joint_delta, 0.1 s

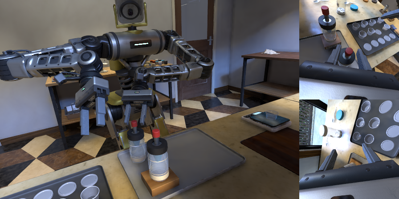R joints 51 82 -57 134 -141 81 129, 432 -368 215, 63 -31 -71, -77 -36 -53, 72. L joints 66 -3 -96 105 14 -71 -107, 368 -212 155, 59 -57 -57, -69 -72 0, 45. Torso joints 390. Base. Camera 890 -473 429, -80 51 -33, 56 83 -8

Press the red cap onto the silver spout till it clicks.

R500500500500499500500500 L502502502508502494500500 B500500500
